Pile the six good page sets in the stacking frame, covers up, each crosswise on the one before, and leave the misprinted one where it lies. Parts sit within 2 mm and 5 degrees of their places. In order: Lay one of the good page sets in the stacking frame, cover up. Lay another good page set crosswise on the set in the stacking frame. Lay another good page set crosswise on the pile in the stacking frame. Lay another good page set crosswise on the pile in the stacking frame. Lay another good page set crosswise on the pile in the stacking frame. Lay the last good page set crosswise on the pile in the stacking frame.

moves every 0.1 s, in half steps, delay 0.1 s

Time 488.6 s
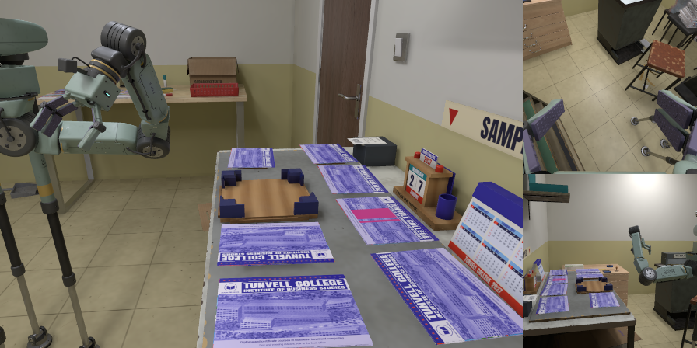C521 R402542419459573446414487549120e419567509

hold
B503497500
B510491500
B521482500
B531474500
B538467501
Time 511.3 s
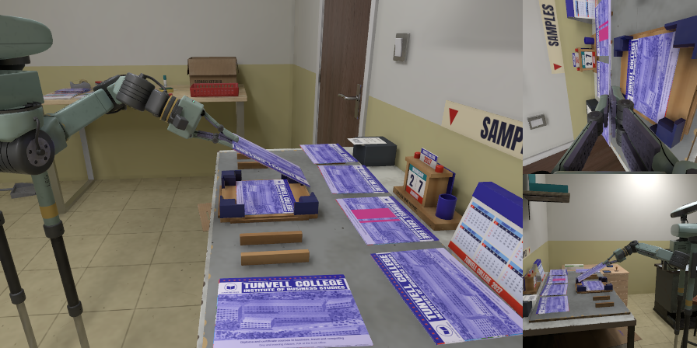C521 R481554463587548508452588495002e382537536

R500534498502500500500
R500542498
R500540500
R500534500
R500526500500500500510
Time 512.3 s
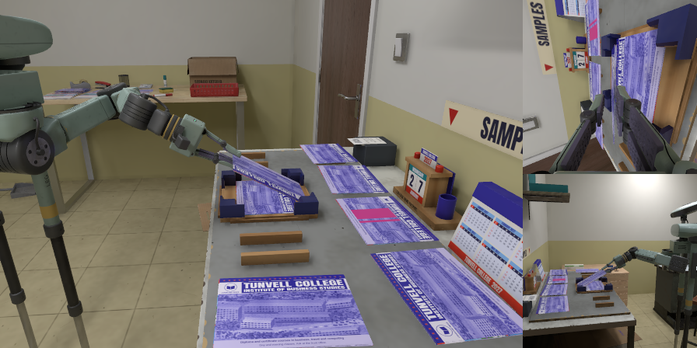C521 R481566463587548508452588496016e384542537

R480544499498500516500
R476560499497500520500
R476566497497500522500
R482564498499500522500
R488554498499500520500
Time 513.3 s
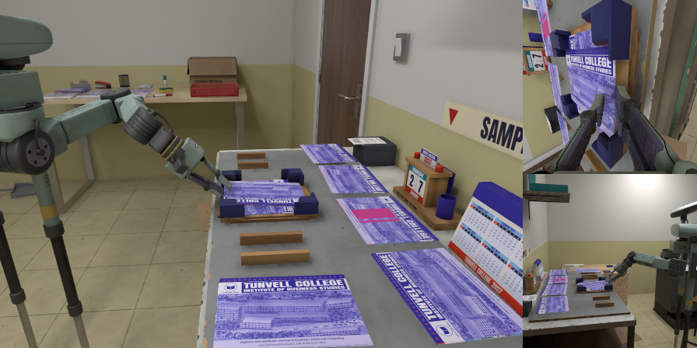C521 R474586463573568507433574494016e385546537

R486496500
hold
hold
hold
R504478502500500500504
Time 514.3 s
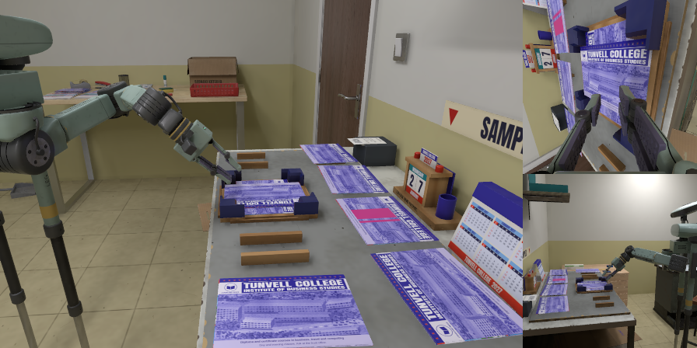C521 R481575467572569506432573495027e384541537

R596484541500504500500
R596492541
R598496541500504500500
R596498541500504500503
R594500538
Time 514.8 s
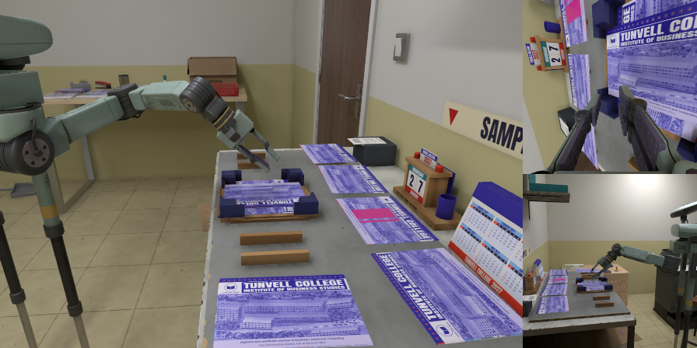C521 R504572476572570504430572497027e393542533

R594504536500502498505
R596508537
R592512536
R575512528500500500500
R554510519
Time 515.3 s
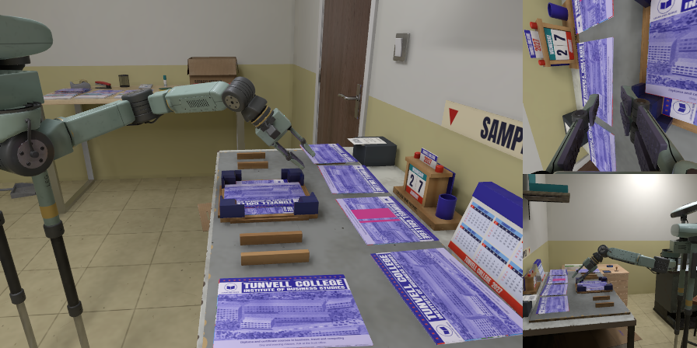C521 R529573486572570502430572498032e406545526

R529506510
hold
R500502500
hold
hold
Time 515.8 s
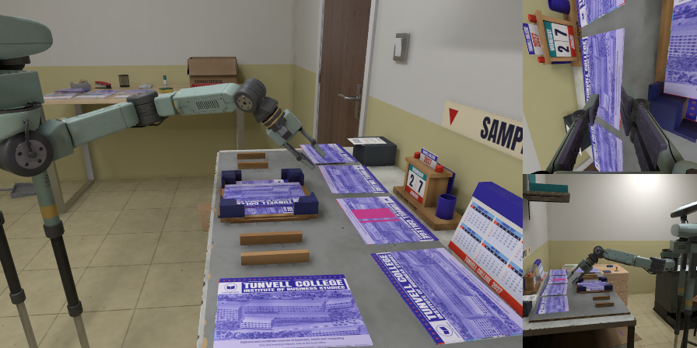C521 R536574489572570502430572497032e410546523

hold
R508520499
R518538500
R526548499
R530546502
R530540502
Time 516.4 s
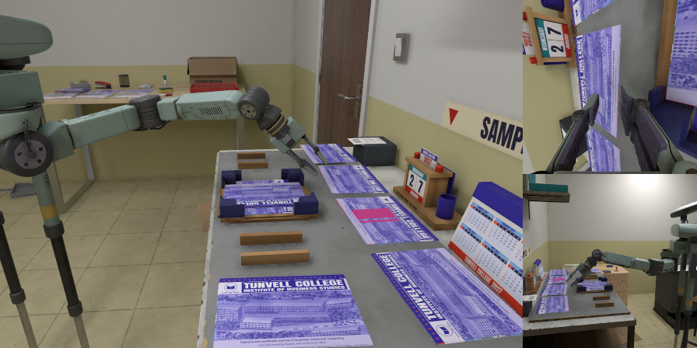C521 R539580489572570503430572497032e413549522

R528530502
R524520501
R520508501500500498497
R510492501501500494497
R502480500502500488491
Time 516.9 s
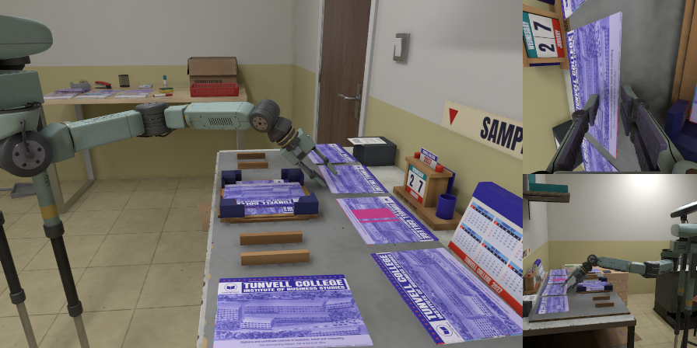C521 R546588489572570502430572498031e417553518

R498472500501500478500
R498472500500500470488
R500474500500500466500
R502476500502500466481
R504480501502500470500
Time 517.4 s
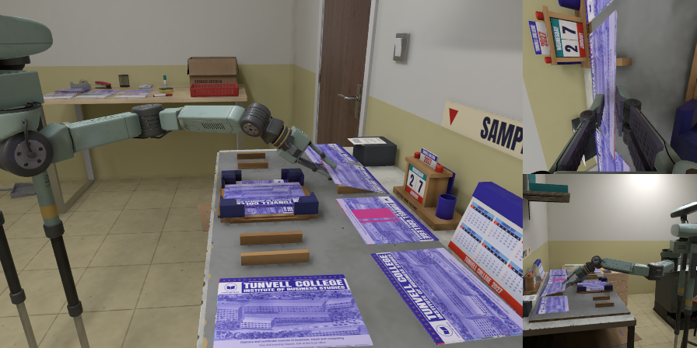C521 R546581489584553503447584498013e412556523

R506486499501500478500
R504492501500500488500
hold
hold
hold
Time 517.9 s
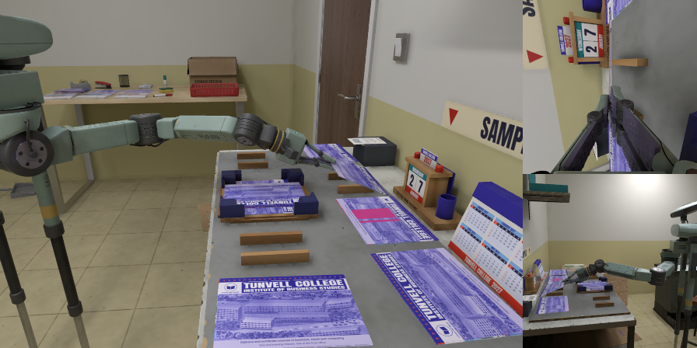C521 R547578489592539503461592499002e409563525

R492476497
R479452491500500502500
R450442479499498504500
R424446466499498506500
R404460459499496506500
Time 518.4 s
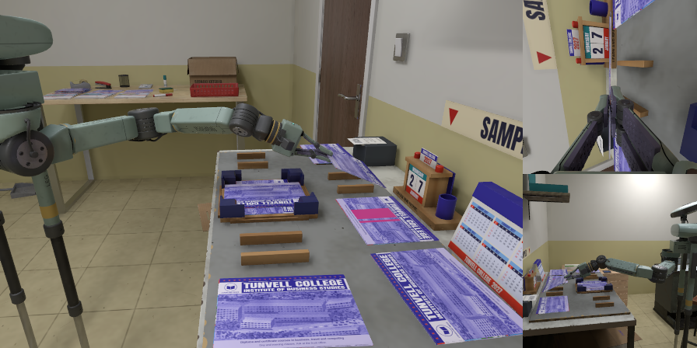C521 R542570487591540504460592498002e407558527

R400474459501496508500
R399484457501496508500
R395488456499498508500
R395492456499498508500
R397494456499498508500
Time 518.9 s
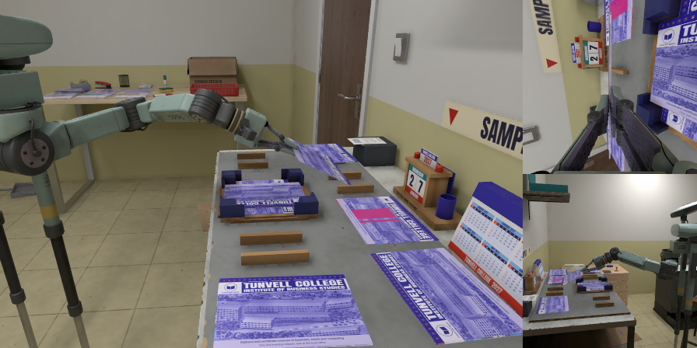C521 R516563476589545506455589497002e396551533

R399496457499498506500
R399498457499498504500
R418500467
R439502474
R468502486
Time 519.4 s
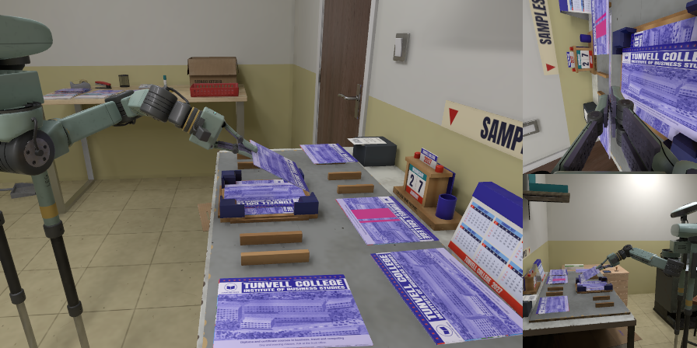C521 R491562466587549508451587496002e389547536

hold
hold
R500500500
R498502500
R498516498
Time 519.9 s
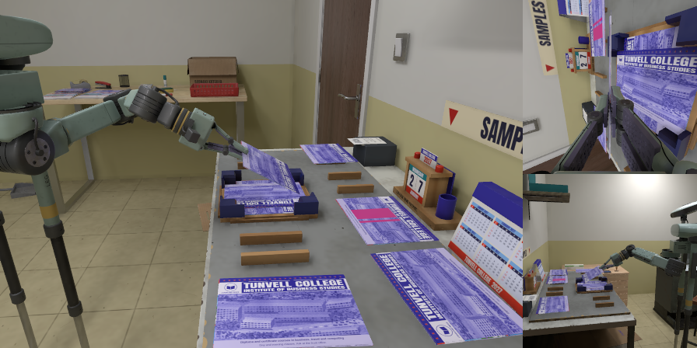C521 R486562464587549508451587496002e388547536

R500532498500498500500
R502538498
R502532500
R500526500
R500522500500500500510
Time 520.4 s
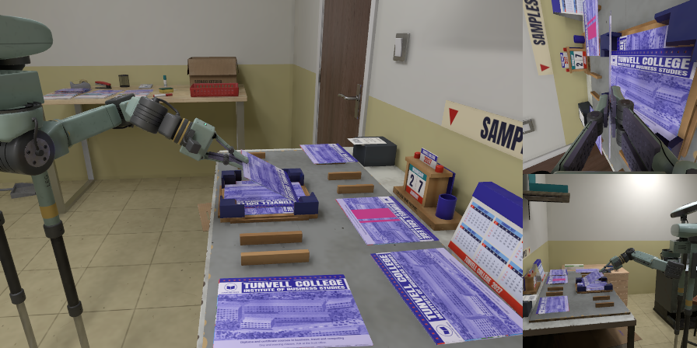C521 R487569464587549508451587495002e389550536

R500512500
R500504500
hold
R498504500500500502500
R492520499500500512500
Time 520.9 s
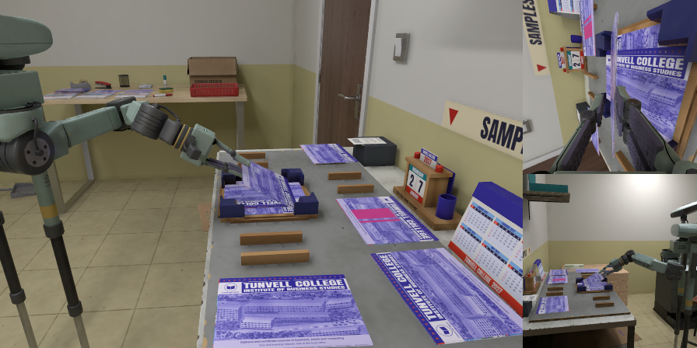C521 R487572464587549508451587495016e389552536

R484538500499500522500
R482548500499500526500
R484548498496500528500
R488538498497500522500
R492526499498500516500
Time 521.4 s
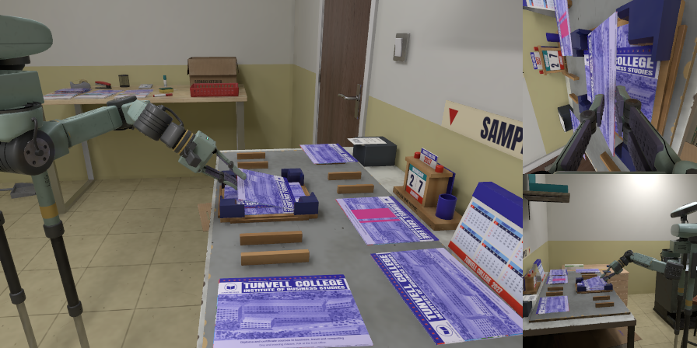C521 R483581463577564508437577494016e390551536

R492512499
R492504499
R488498500
R486496500
hold
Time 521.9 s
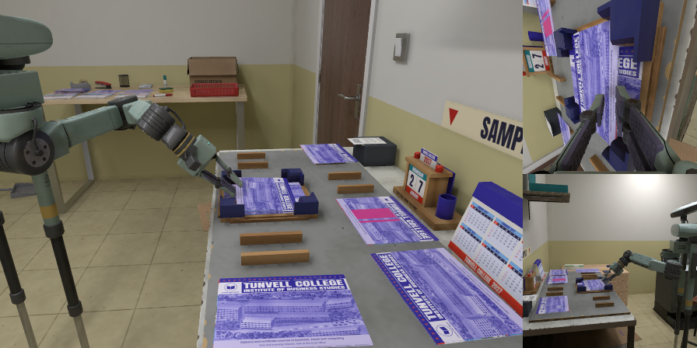C521 R481585463572569507431572494016e390551536

hold
R500500500
hold
R498496498500500500503
R497476494
R494452483500500500506
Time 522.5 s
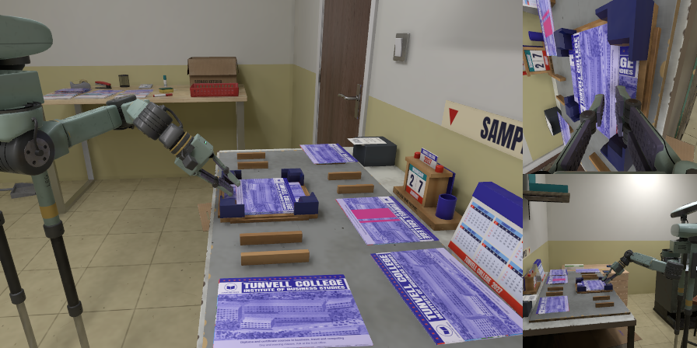C521 R479584463572569507431572494017e389551536

R491436459
R489436432500500498503
R489448410500502498500
R491462398500502498500
R492476392500502498500
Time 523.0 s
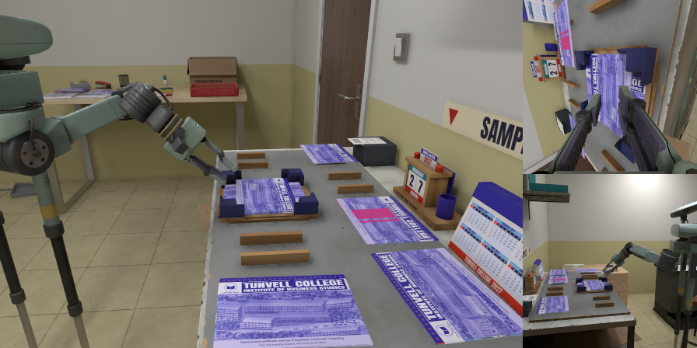C521 R477570450573568507432573494025e400540529

R492486392
R492492388500502498500
R493498386501502496503
R492502390
R492504390500502498500
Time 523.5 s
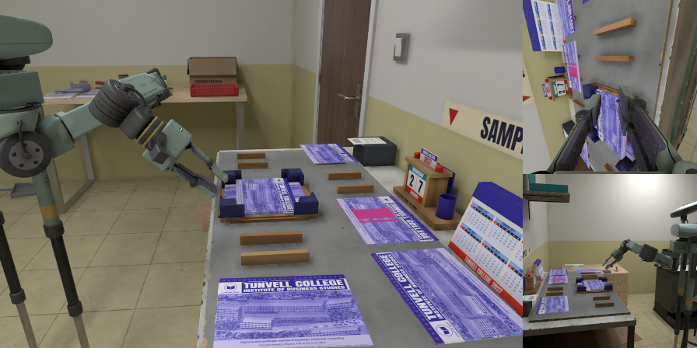C521 R475566421574567506433574495025e421529507

R494504388498502498500
R496506389498502498500
R496508389500502498500
R496510389500502498500e539502388
R496514391
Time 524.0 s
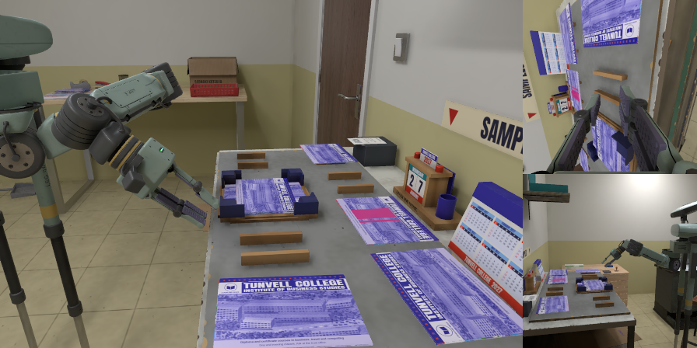C521 R474568392575566506435576496028e435524479

R498518393498502498503
R500522391
R503524398
R503524416
R504520438
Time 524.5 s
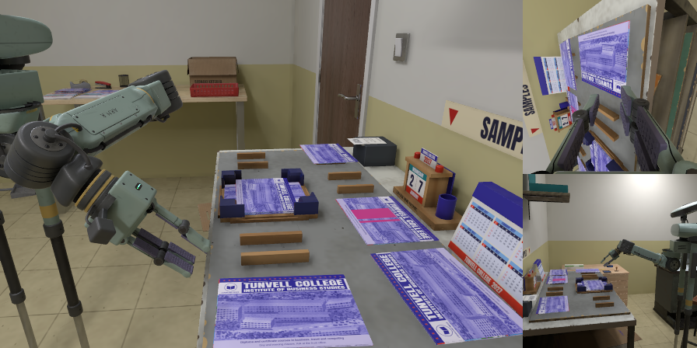C521 R473572364576565505436576496031e441526450

R502510470
hold
R500500500
R500500500500502500500
hold
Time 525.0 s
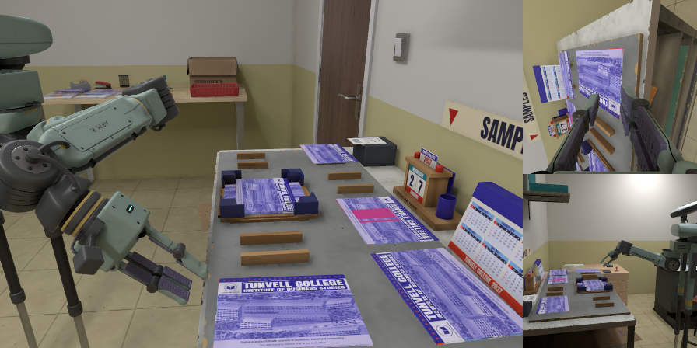C521 R474575356576564505436576496031e441528442

R502502500
R510518501
R520536503
R528548504
R532546502
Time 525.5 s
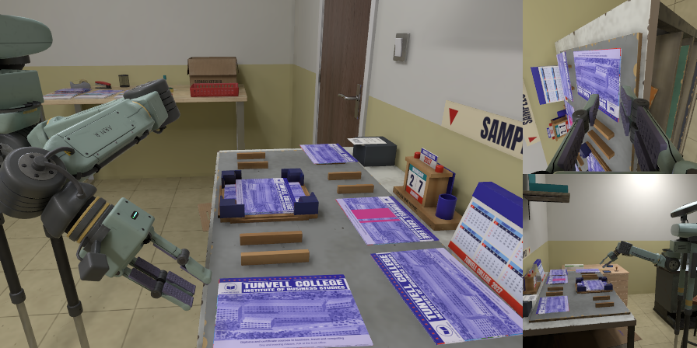C521 R475579356576565504436576497031e441530442

R534538502
R532528502
R526518503
R522506501500502498497
R512488502501502496500
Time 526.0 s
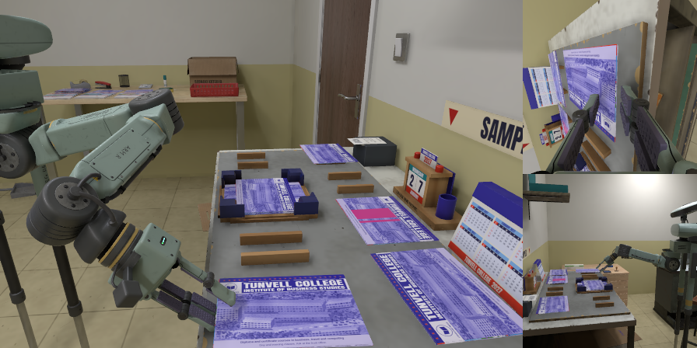C521 R483587356576565504435576497031e443535443

R502474500499500492491
R498462500500500482500
R498456498501500474488
R504458501502500472500
R506462501502500472481
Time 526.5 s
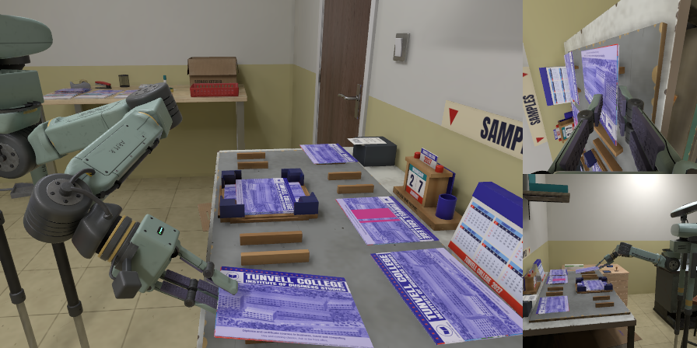C521 R485581357584555504445584497019e442531443

R508466501501500476500
R508476499500500484500
R506486499501500492500
hold
hold
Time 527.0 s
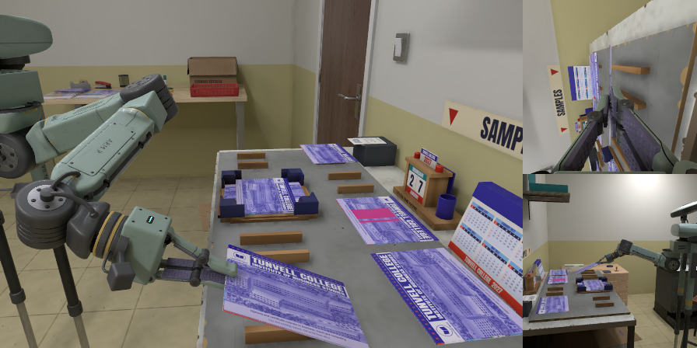C521 R487573357592539504461592498002e440527441

hold
R501476508
R500452518
R497434542e492468547
R495434568500498502500e496484574
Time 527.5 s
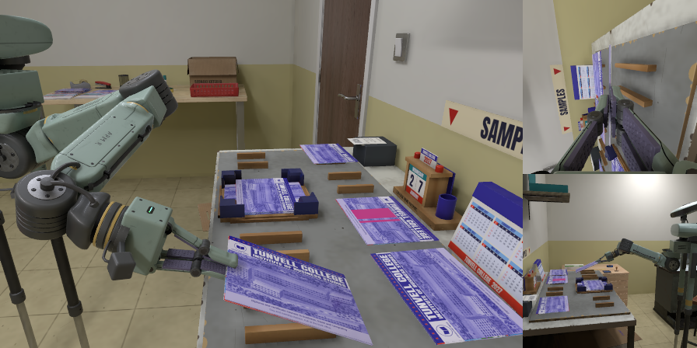C521 R487569358592539504461592499002e440525443

R497448588e500500593
R497462600499498504500e493498602
R496472608499496504500
R494482610
R494490612499496504500
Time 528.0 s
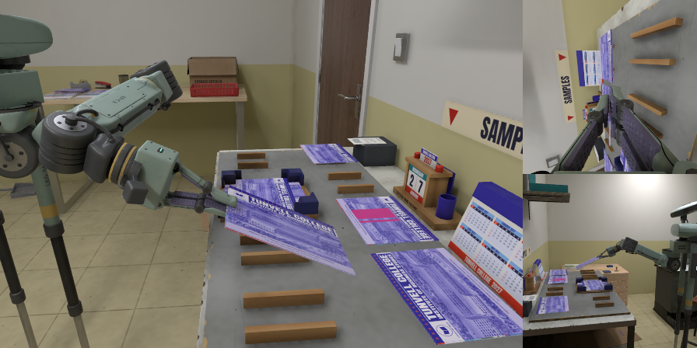C521 R486556380591542505458591497002e437521467

R494494610
R494496610501498504500
R494498612501498504500
R496500610499498504500
R496500608499498504500e437526601
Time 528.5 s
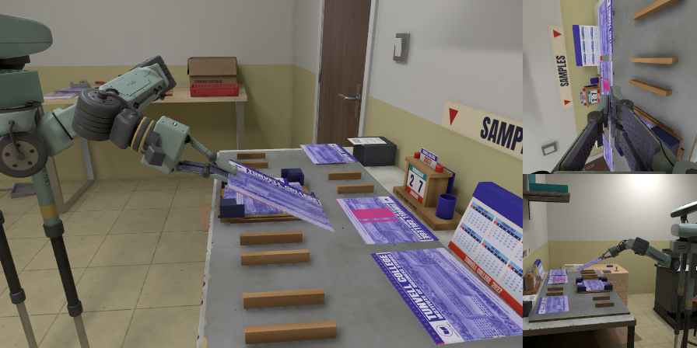C521 R484554409589545506455589497002e426521496

R494498610
R494498612500498502500
R494500612
R494502608500498502500
R494504608
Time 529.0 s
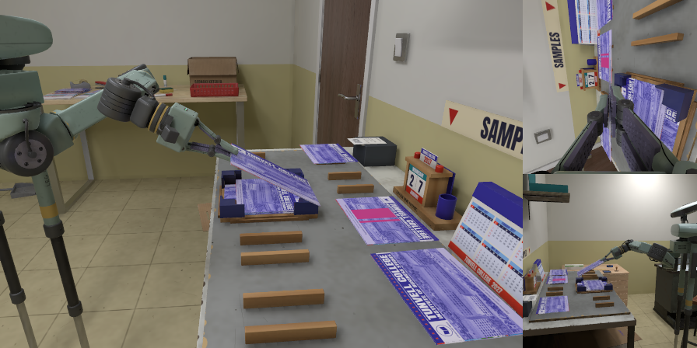C521 R482554438588547507453588496002e406529521

R495502604
R495504586502498500500
R496502564
R500502534
hold
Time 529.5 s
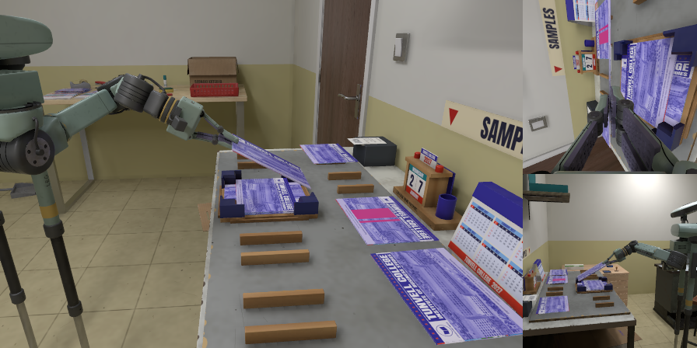C521 R481555462587548508452588496002e385538536

hold
hold
R498516500
R498532500
R500538500498500500500
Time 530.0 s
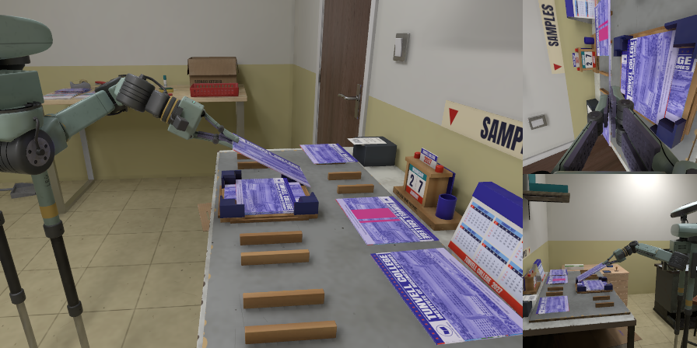C521 R481556463587548508452588496002e383539536

R500534498
R500528500
R500520500500500500510
R500512500
hold
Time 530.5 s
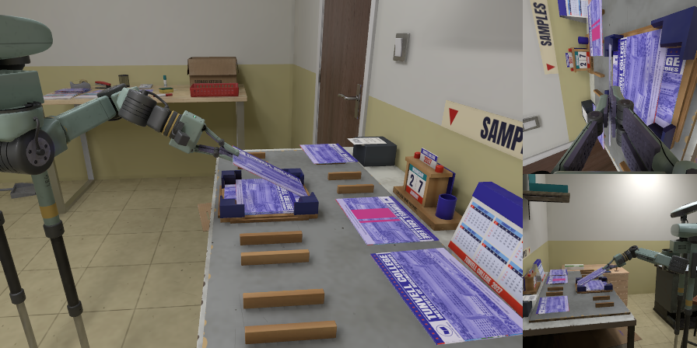C521 R481564463587548508452588495002e384543537

hold
R498504500
R490522499499500508500
R480544499498500516500
R476560499499500522500
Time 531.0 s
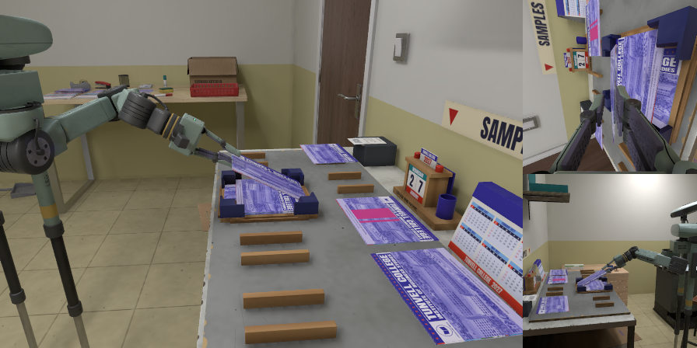C521 R480566463586550508451587495016e384544537

R476566497499500522500
R482562498497500520500
R488554498497500520500
R492536501498500514500
R494524499499500510500
